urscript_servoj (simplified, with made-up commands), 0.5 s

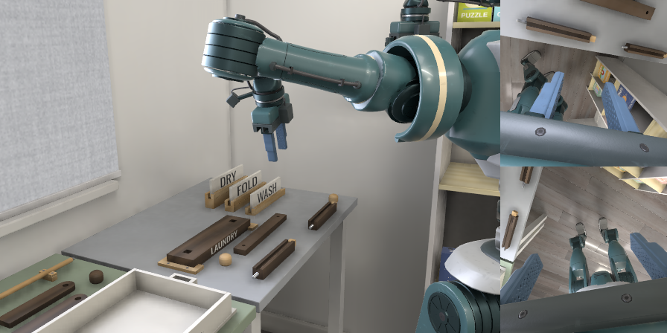R joints 121 12 -93 84 -60 97 -107, 416 2 457, 0 0 -100, 0 -100 0, 110. L joints 28 106 -29 125 106 -66 76, 348 373 295, 20 -19 -96, 74 -61 28, 48. Torso joints 484. Base. Camera -721 673 560, 94 -21 -26, -22 -98 -2
right: servoj([2.1160, 0.2173, -1.6161, 1.4694, -1.0460, 1.6943, -1.8675])
right: rq_move(0)
left: servoj([0.4833, 1.8447, -0.5061, 2.1855, 1.8535, -1.1531, 1.3258])
left: rq_move(143)
set_torso([0.484])
set_base([0.000, 0.000, 0.0000])

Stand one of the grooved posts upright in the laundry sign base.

left: servoj([0.4071, 1.8089, -0.7256, 2.1761, 1.7530, -0.7680, 1.7657])
